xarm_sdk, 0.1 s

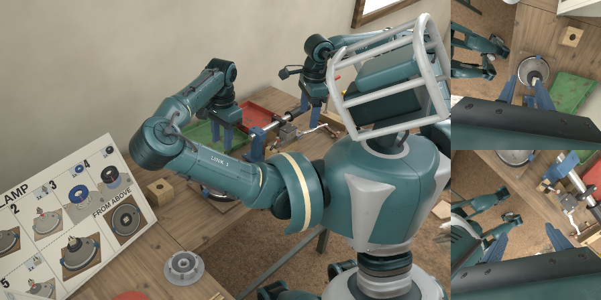R 329 10 266, 0 0 -100, 98 -18 0, 78. L 320 282 246, 0 0 -100, 92 40 0, 38. Base. Camera -504 552 874, 75 -26 -61, -32 -95 0
right.set_servo_cartesian([329.1, 10.1, 266.2, -180.0, 0.0, 79.6])
right.set_gripper_position(602)
left.set_servo_cartesian([319.7, 282.3, 245.6, 179.9, -0.1, 113.7])
left.set_gripper_position(291)
base.move(0.0, 0.0, 0.0)

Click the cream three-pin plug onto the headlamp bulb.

finish()
